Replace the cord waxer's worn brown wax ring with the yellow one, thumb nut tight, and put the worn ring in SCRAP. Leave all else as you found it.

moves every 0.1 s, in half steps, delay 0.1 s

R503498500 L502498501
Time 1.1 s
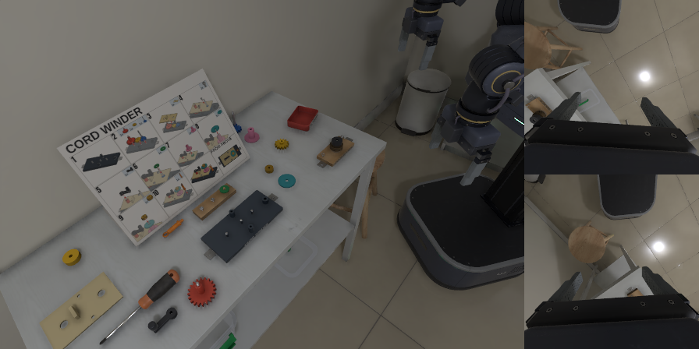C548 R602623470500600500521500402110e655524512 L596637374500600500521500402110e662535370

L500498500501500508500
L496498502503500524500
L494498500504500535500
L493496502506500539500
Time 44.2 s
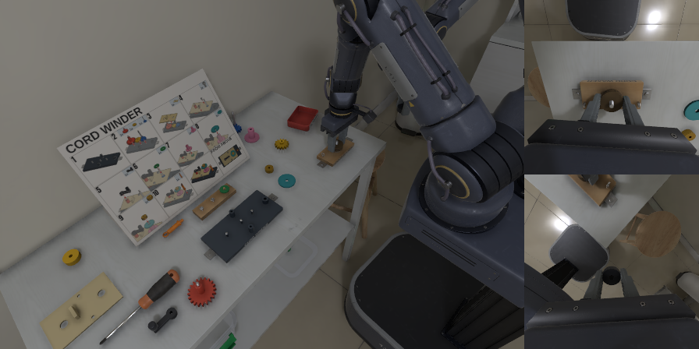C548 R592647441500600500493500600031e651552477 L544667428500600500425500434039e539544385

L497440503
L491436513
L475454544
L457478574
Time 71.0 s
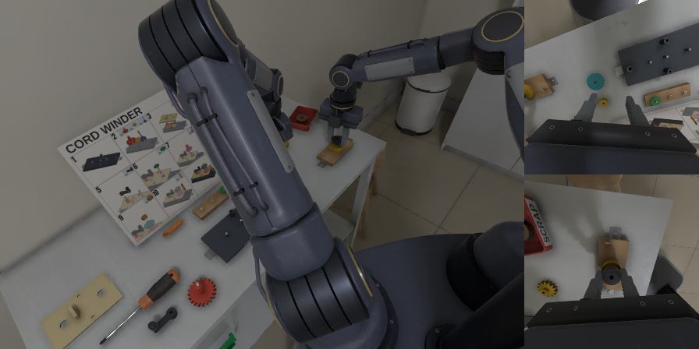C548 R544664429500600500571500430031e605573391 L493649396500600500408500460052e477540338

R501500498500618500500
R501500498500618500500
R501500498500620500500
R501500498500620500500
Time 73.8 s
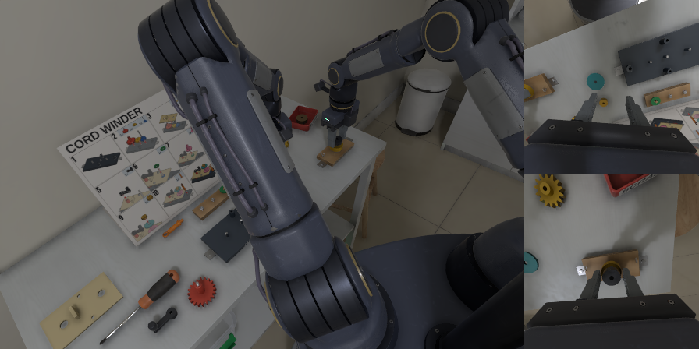C548 R544664429500600500574500568040e575557374 L493649396500600500408500460052e477540338

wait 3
R504500498
hold
R503498497
hold
R501498498
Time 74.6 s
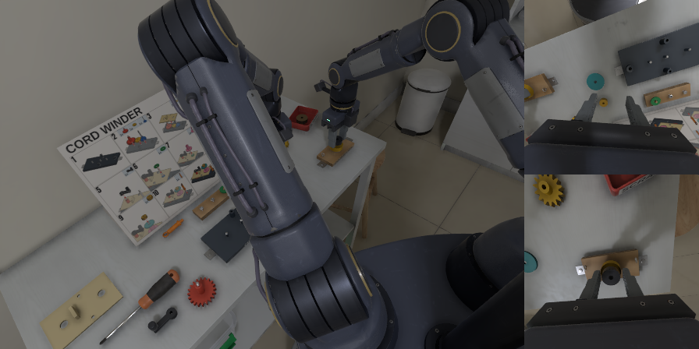C548 R544664428500600500574500568040e575557374 L493649396500600500408500460052e477540338

R501498498500494500500
R501500498500462500500
R501498498500428500500
R501498498500402500500
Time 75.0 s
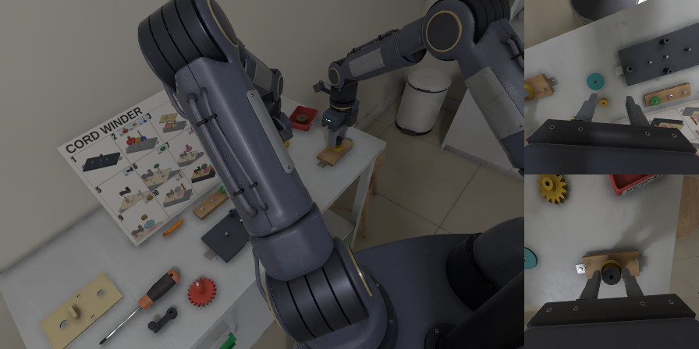C548 R544664428500600500561500579040e576557376 L493649396500600500408500460052e477540338

R501498498500388500500
R501500498500384500500
R501498498500384500500
R501498498500384500500 L501498498
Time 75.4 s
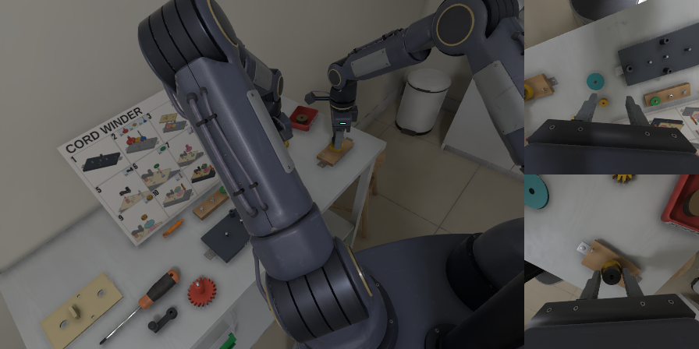C548 R544664428500600500488500599040e582558379 L493649396500600500408500460052e476540338

R501498498499384502500
R501500498499384502500e535516520
R501498498500384500500
R501498498500384500500
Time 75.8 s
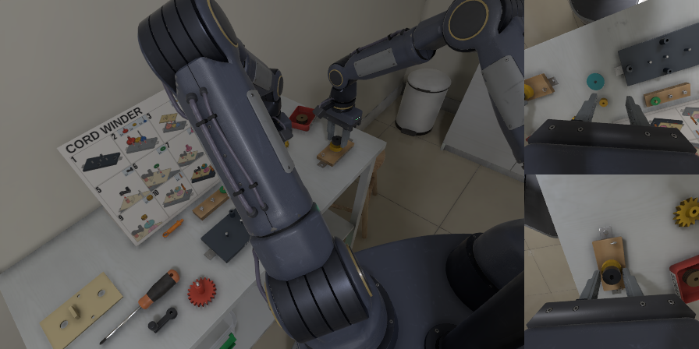C548 R544664429500600500419500558040e589560382 L493649396500600500408500460052e476540338

R501498498500384500500
R503500497500380500500
R501500498500382500500
R501500498500384500500e530522518
